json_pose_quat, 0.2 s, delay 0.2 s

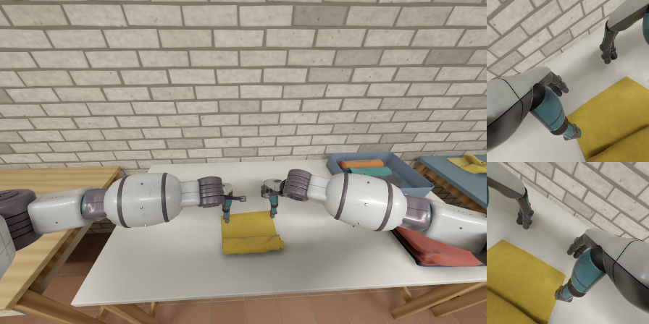R 666 -112 887, -3 9 -100, 98 19 -1, 94, tips 21 2 153, 29 115 155, 6 116 154. L 645 67 887, -1 -6 -100, -100 0 2, 94, tips 22 -1 154, 30 -115 155, 6 -116 154. Base. Head 0 38. Camera 174 0 1504, 79 0 -62, 0 -100 0
{"right": {"position": [0.666, -0.112, 0.887], "rotation": [0.040, -0.637, -0.769, -0.025], "gripper": 0.094, "thumb": [0.021, 0.002, 0.153], "index": [0.029, 0.115, 0.155], "middle": [0.006, 0.116, 0.154]}, "left": {"position": [0.645, 0.067, 0.887], "rotation": [0.026, 0.708, -0.706, 0.015], "gripper": 0.094, "thumb": [0.022, -0.001, 0.154], "index": [0.030, -0.115, 0.155], "middle": [0.006, -0.116, 0.154]}, "base": [0.000, 0.000, 0.000], "head": [-0.001, 0.663]}

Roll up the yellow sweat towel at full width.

{"right": {"position": [0.673, -0.105, 0.879], "rotation": [0.020, -0.619, -0.785, -0.008], "gripper": 0.077, "thumb": [0.021, 0.011, 0.153], "index": [0.029, 0.105, 0.155], "middle": [0.006, 0.106, 0.154]}, "left": {"position": [0.649, 0.073, 0.878], "rotation": [0.015, 0.702, -0.712, 0.004], "gripper": 0.077, "thumb": [0.022, -0.010, 0.154], "index": [0.030, -0.104, 0.155], "middle": [0.006, -0.106, 0.154]}}
